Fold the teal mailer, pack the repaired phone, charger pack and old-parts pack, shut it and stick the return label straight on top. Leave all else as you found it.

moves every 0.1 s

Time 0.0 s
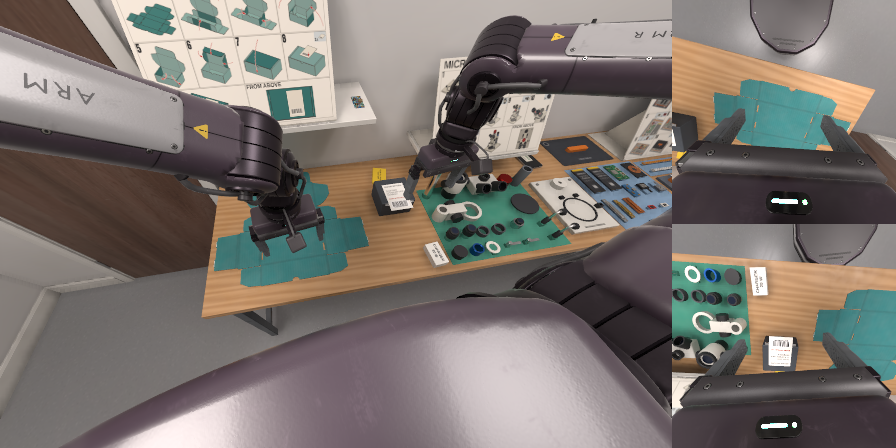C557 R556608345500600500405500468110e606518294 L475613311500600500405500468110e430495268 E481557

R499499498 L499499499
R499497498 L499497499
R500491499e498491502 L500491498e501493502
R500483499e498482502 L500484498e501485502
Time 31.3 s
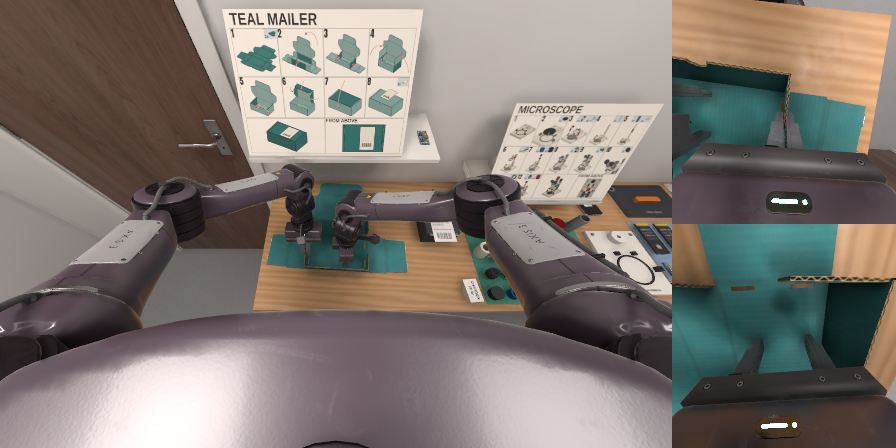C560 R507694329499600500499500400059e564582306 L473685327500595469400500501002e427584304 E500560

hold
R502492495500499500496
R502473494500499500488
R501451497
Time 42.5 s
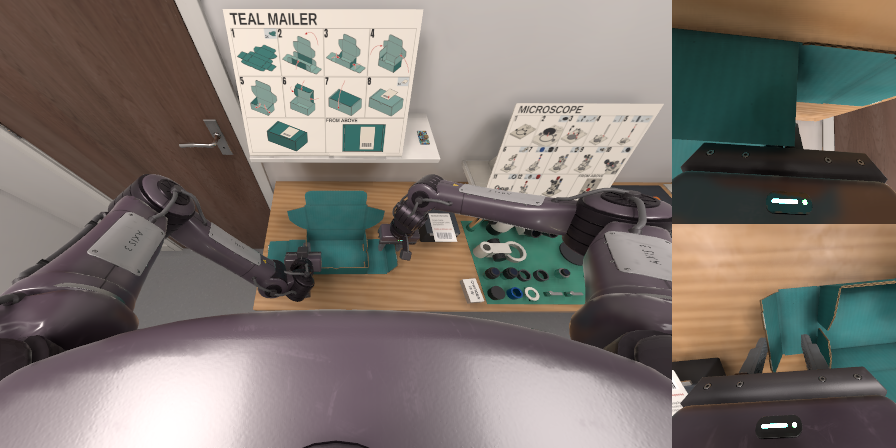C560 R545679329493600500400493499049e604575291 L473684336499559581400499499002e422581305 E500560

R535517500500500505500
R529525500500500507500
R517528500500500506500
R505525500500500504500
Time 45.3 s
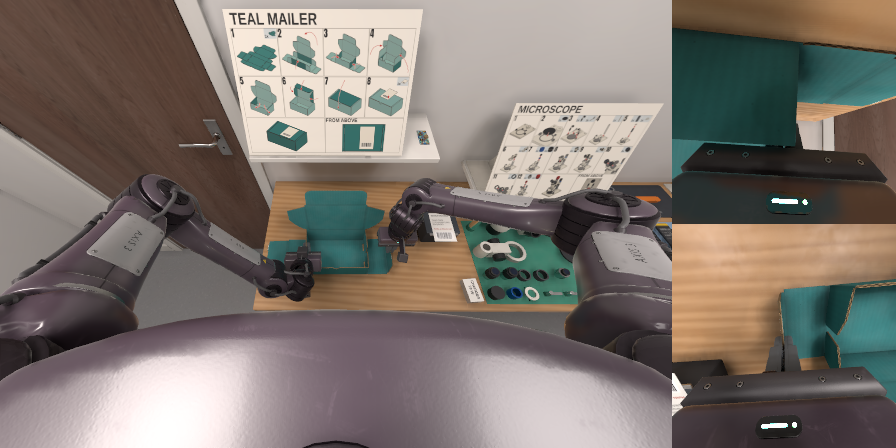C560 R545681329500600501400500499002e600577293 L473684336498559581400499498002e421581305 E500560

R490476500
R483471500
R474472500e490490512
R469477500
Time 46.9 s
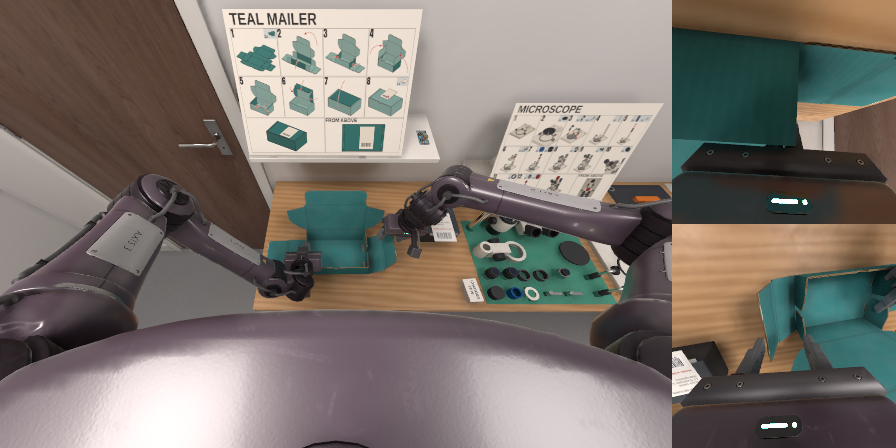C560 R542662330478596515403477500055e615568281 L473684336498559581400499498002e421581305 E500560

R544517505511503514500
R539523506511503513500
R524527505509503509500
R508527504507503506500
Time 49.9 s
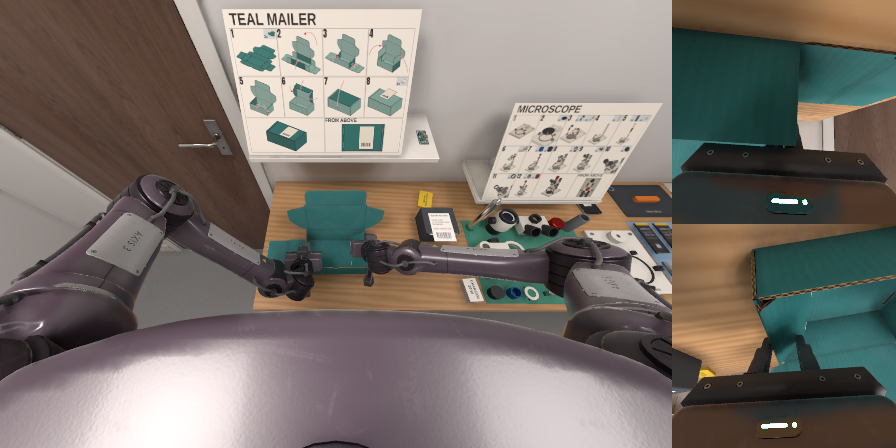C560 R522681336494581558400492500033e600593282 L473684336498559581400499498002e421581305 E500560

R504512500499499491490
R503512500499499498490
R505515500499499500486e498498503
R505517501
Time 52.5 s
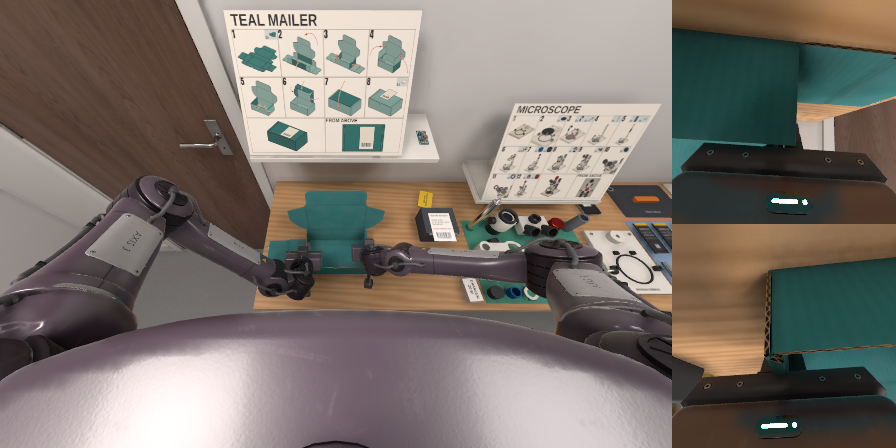C560 R525692337500583556400500500010e596596283 L473685336498560580400499499002e421581305 E500560

R501503501503499500495
R500503501503499500495
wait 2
R500506502
R500509502
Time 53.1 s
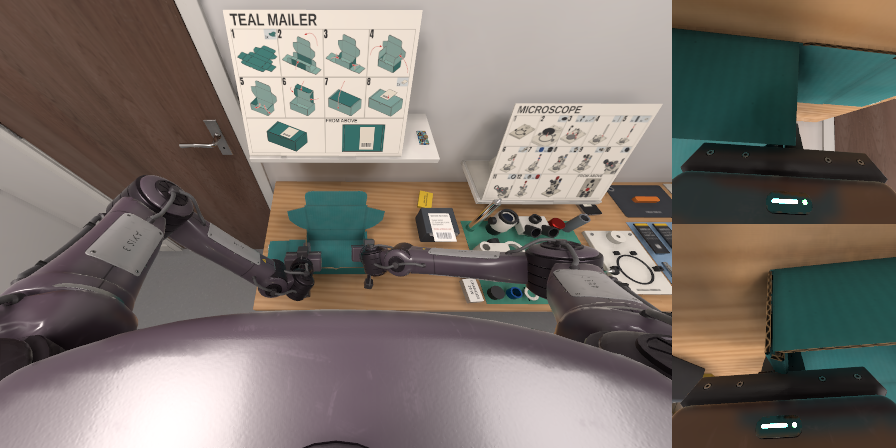C560 R525692337500583555400500500009e596596282 L473685336498560580400499499002e421581305 E500560

R500512502 L502508500
R500514501503499500510e493500507
R500515501
hold
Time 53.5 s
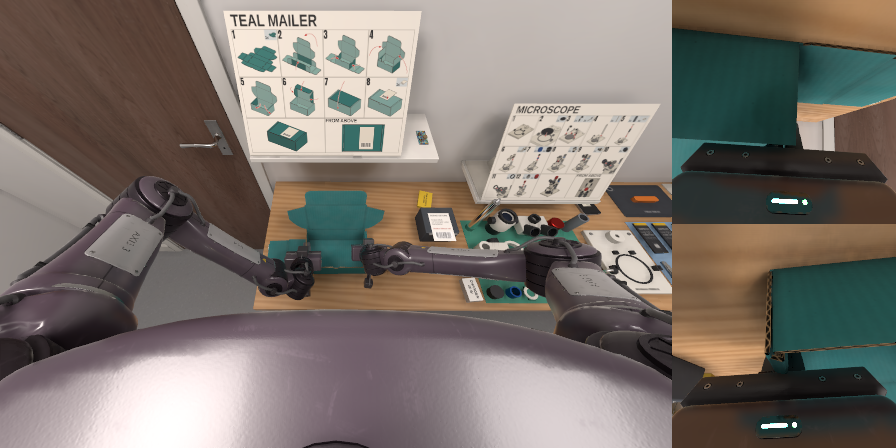C560 R525692337500583555400500500009e596596284 L473685337498560580400499498002e420582306 E500560

R500516501
R501516502
R502516502504500499492
hold
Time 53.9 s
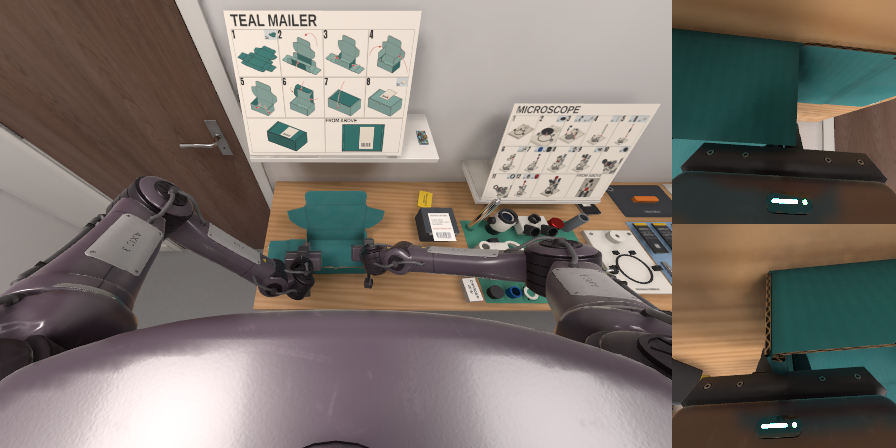C560 R524692337498584555400499499019e596596284 L473685337498560580400499498002e421582306 E500560

hold
hold
hold
R501515502
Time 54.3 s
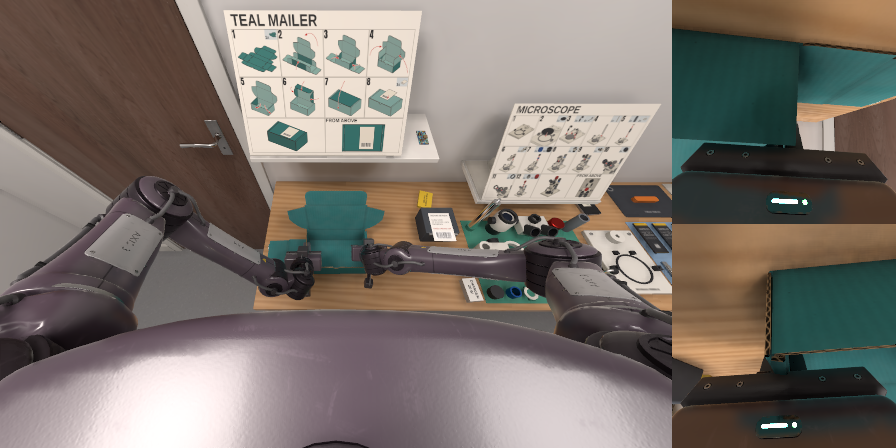C560 R525692337499584555400500499011e596596284 L473685337498560580400499499002e421582306 E500560

hold
L502508500
hold
hold
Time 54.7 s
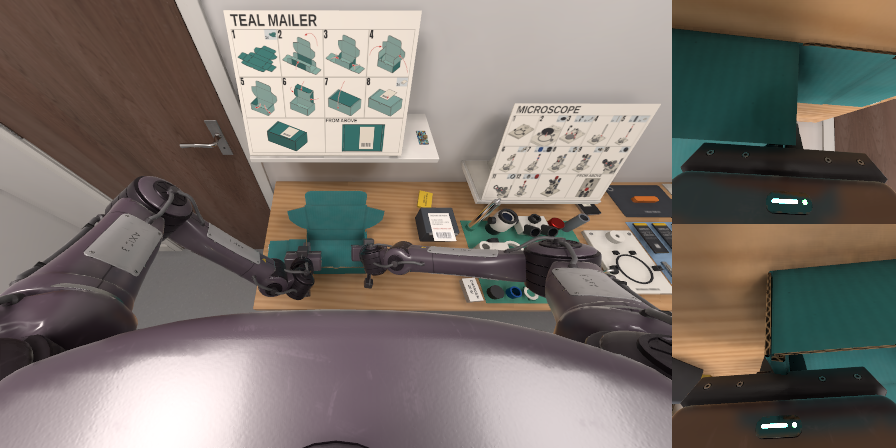C560 R525692337499584555400500499011e596596284 L473685337498560580400499499002e420582305 E500560

R501508502
R501503502504500500489
R501502502
hold
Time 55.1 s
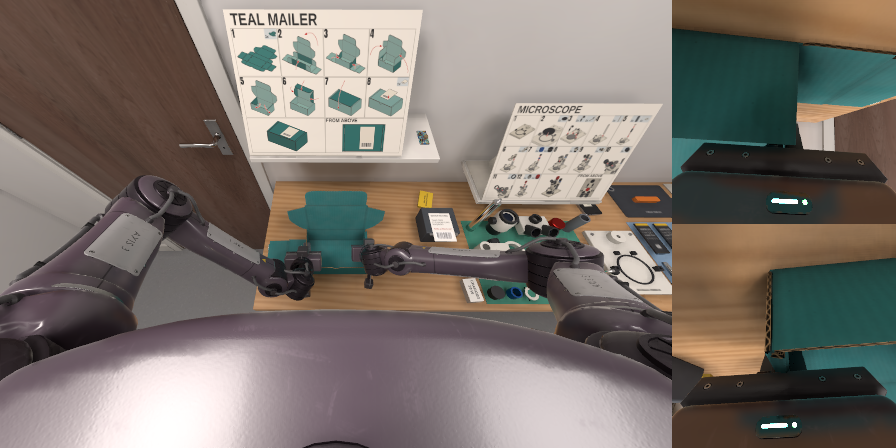C560 R525692336500583555400500500010e596596283 L473685336498560580400499499002e420581305 E500560

hold
hold
R500506502
R500509502
R500512502
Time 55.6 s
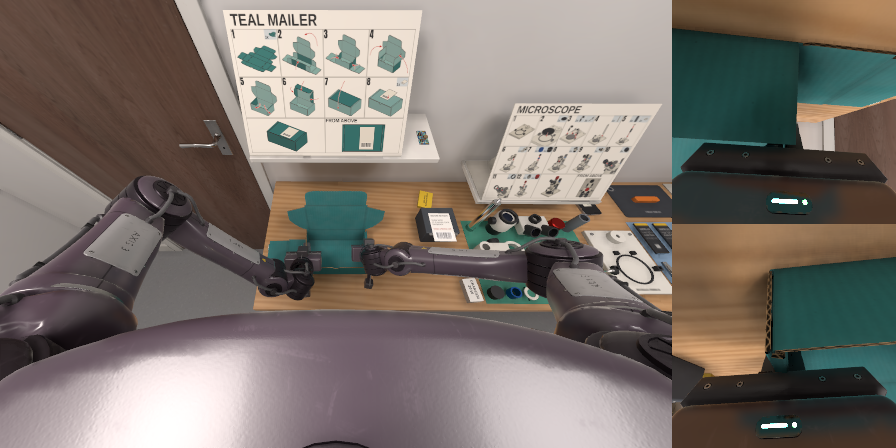C560 R525692337500583555400500500009e596596283 L473685336498560580400499499002e420581305 E500560

R500515502503499500510
hold
hold
R500516501
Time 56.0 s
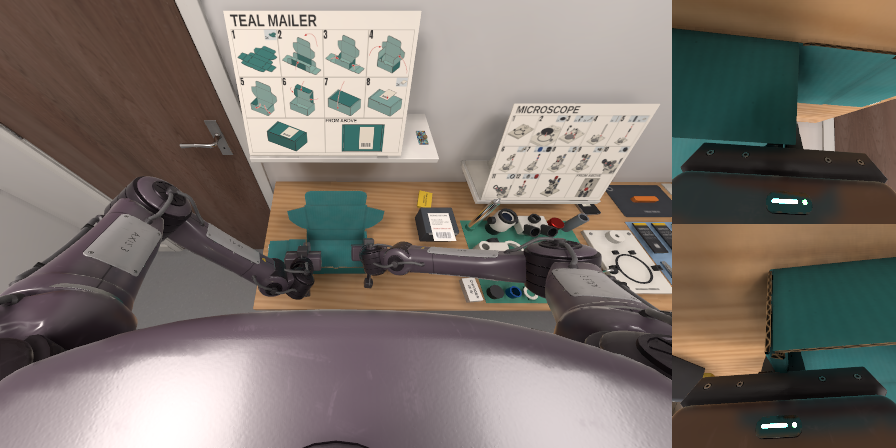C560 R525692337500583555400500500009e596596284 L473685337498560580400499498002e420582305 E500560

R500517501503499500505
R501516501503500500494
hold
R501515502504500499500
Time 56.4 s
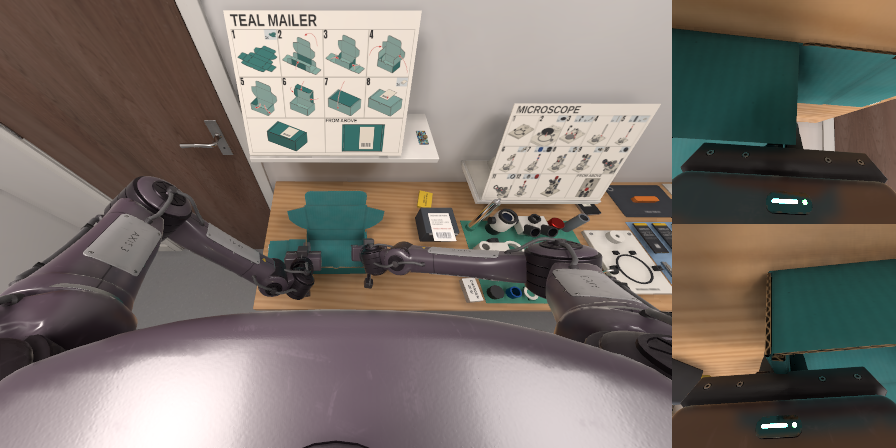C560 R525692337499584555400499499012e596596283 L473685337498560580400499499002e420582305 E500560

R501515502
hold
hold
L501504500
L500501499499502499510
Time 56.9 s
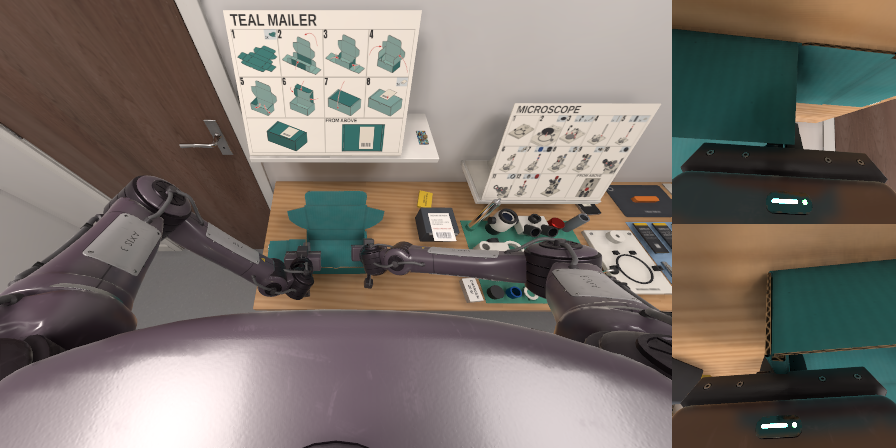C560 R525692337499584555400500499012e596596283 L473685337499560580400499499002e420581305 E500560

L500500499
hold
hold
hold
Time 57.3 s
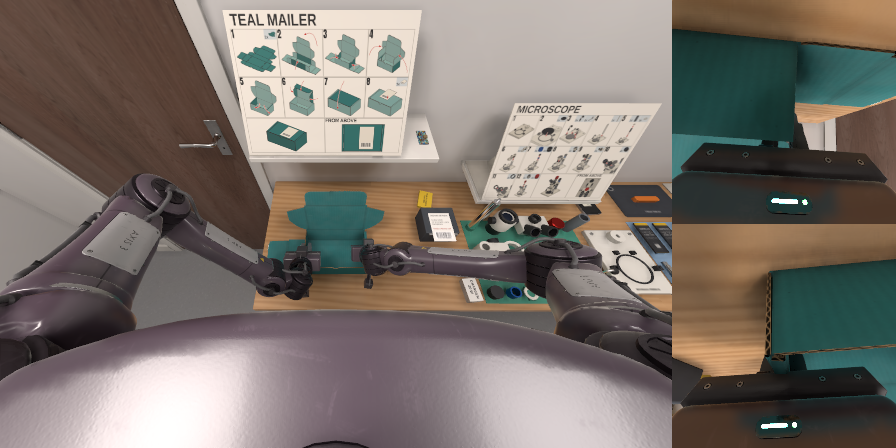C560 R524692337499584555400500499012e596596283 L473685336500561579400500500012e420580305 E500560

L500497503
L500494505499500500488
L499496505
hold
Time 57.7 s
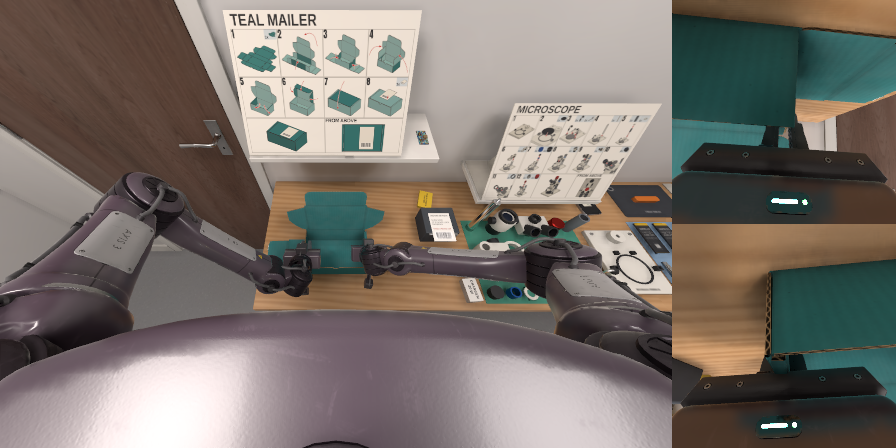C560 R525692337499584555400500499012e596596283 L473683337500562579400500500012e418579305 E500560

L500500501
hold
hold
hold
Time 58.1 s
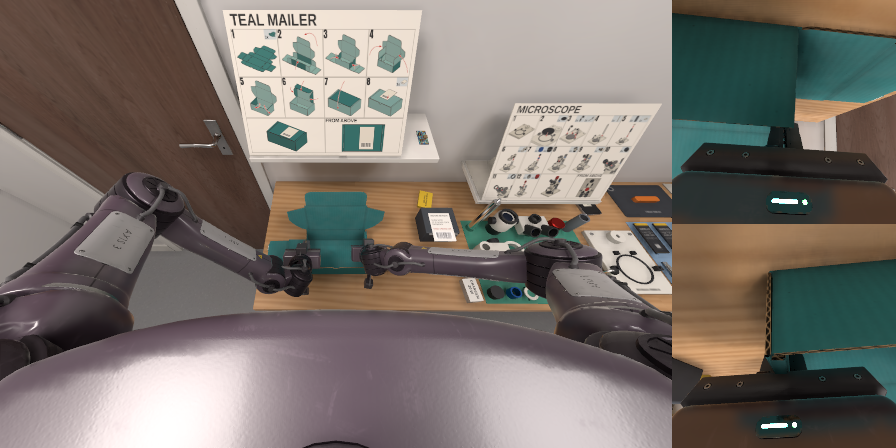C560 R525692337499584555400500499012e596596283 L473683337500561579400500500002e418579305 E500560

L500502499
L500504497
L500508496500501500500
R501514502 L500510494
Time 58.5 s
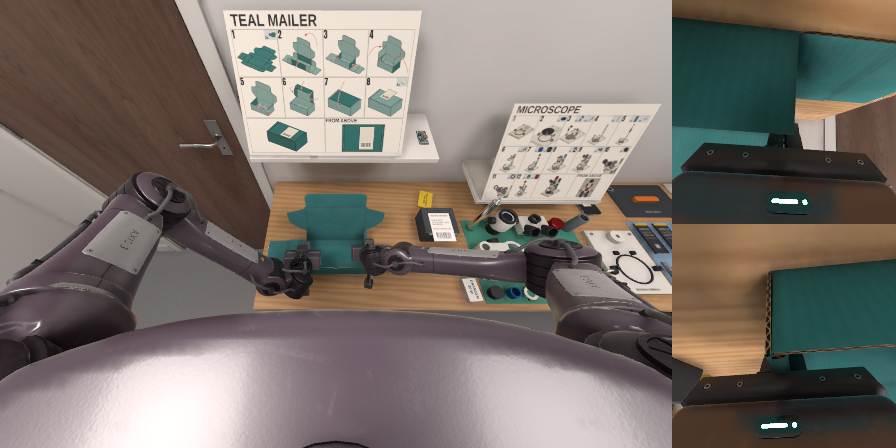C560 R525692337499584555400500499012e596596283 L473683337500559581400500500002e420580306 E500560

R501509502 L500510495
R500503502504500500497
R500502502
hold
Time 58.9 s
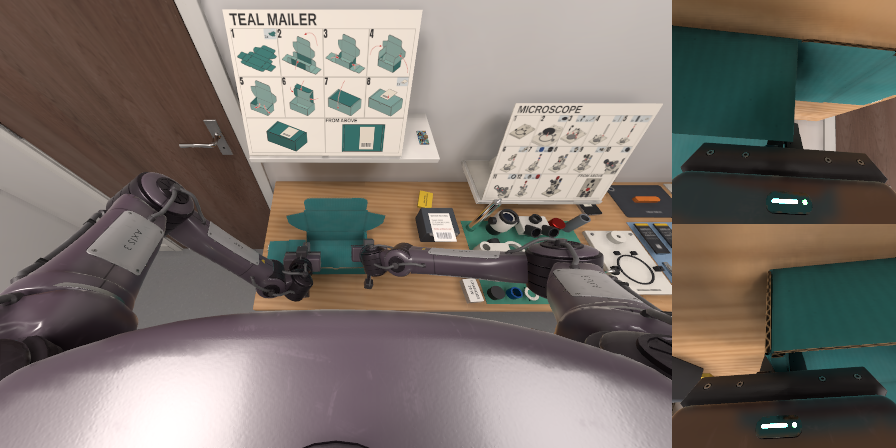C560 R525692336499583556400500499011e596596282 L473684336500559581400500500002e421580305 E500560

hold
hold
R499506501
R499509501
R499513501
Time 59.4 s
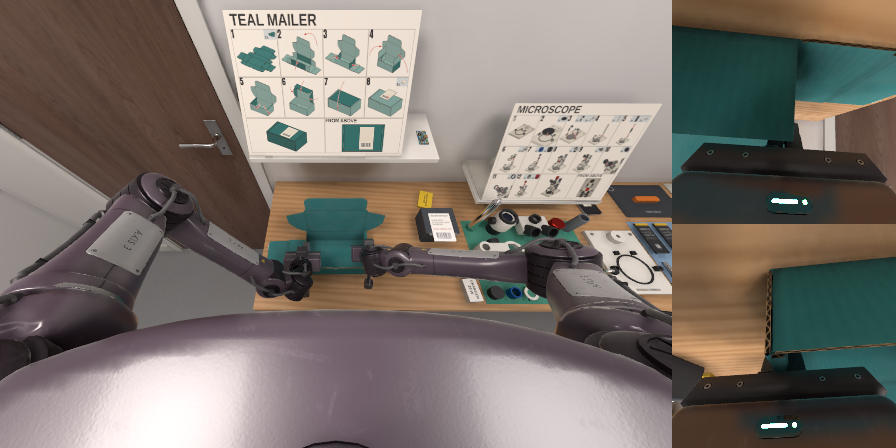C560 R525692337500583556400500499010e596596283 L473684336500559581400500500002e421580306 E500560

R499516501e492502506
R500519501
R500520501
R500521501
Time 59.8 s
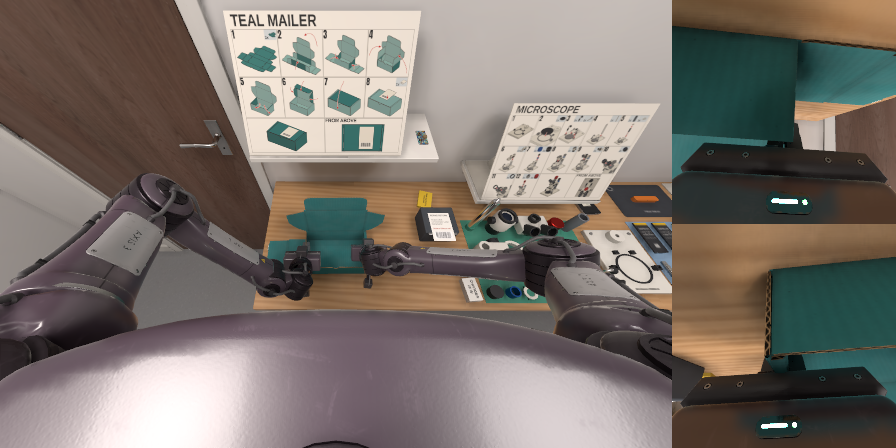C560 R525692338500583556400500500010e595596285 L473684337500559581400500500002e421581306 E500560

hold
hold
R500513501 L500503498496501500538
R500508501 L500499498
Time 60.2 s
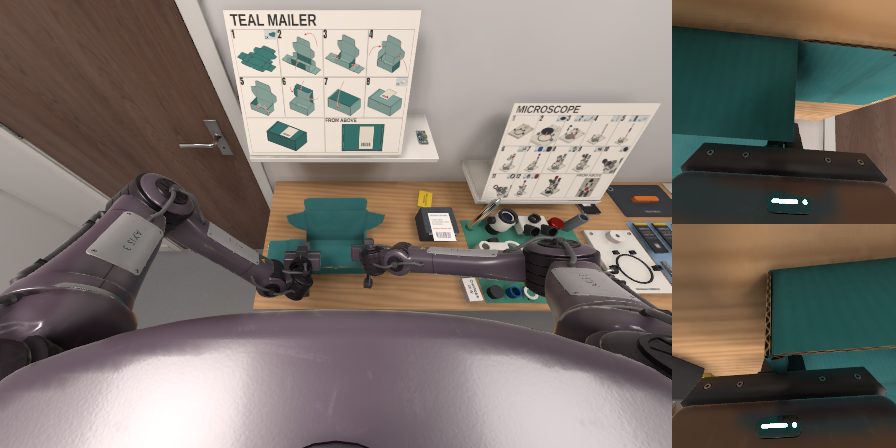C560 R525692338500583556400500500010e596596284 L473684337500559581400500500002e421580306 E500560

R499506501 L500498498
L499495497498500500540
L497485492495500500533
L494477487491500500500
